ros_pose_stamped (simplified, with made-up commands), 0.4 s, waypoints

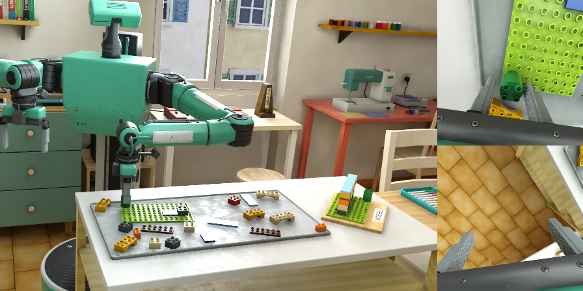R 633 -87 1000, 0 1 -100, 0 100 1, 110. L 522 195 828, 0 0 -100, 95 31 0, 42. Base. Camera 2073 570 1514, -95 -6 -29, -9 99 9
right_pose: {position: {x: 0.6334, y: -0.0871, z: 0.9996}, orientation: {x: 0.000, y: 1.000, z: 0.003, w: 0.002}}
right_gripper: {position: 0.1100}
left_pose: {position: {x: 0.5224, y: 0.1955, z: 0.8281}, orientation: {x: 0.588, y: 0.809, z: 0.002, w: 0.000}}
left_gripper: {position: 0.0424}
base: {forward: 0.0000, left: 0.0000, turn_left: 0.000}

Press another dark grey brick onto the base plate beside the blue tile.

right_pose: {position: {x: 0.6334, y: -0.0872, z: 0.9996}, orientation: {x: 0.000, y: 1.000, z: 0.003, w: 0.002}}
left_pose: {position: {x: 0.5301, y: 0.2024, z: 0.8553}, orientation: {x: 0.576, y: 0.818, z: 0.001, w: 0.000}}
left_gripper: {position: 0.0465}
